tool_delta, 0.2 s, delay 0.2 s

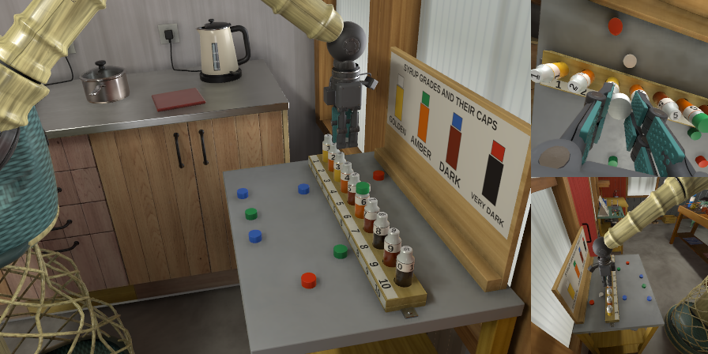R 161 483 1043, 0 100 0, 16 0 -99, 26. Base. Camera 1497, -3 49 87, 100 7 0

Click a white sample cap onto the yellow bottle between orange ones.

R494485512501500500474 B500500500
